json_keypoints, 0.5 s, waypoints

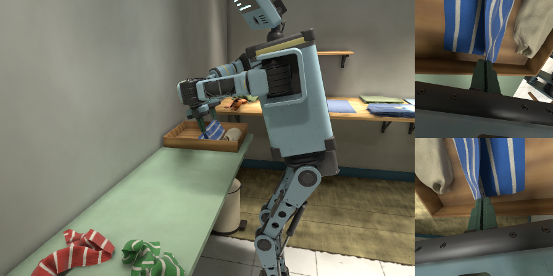R 408 -322 96, -26 2 -97, 97 0 -26, 2. L 408 -88 98, -26 -1 -96, -96 1 26, 2. Base. Camera -32 1307 548, 27 -91 -32, -96 -28 -3
{"right": {"points": [439.6, -323.6, 211.3, 397.6, -321.5, 98.4, 419.0, -321.6, 92.6]}, "left": {"points": [439.7, -86.7, 213.5, 397.4, -87.8, 100.7, 418.7, -88.0, 94.8]}, "base": [0.0, 0.0, 0.000]}

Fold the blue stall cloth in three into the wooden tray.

{"right": {"points": [478.9, -327.5, 185.4, 434.5, -321.3, 73.6, 454.9, -321.5, 67.5]}, "left": {"points": [474.2, -83.5, 187.5, 430.0, -89.1, 75.7, 449.2, -89.2, 69.9]}, "base": [0.0, 0.1, 0.000]}
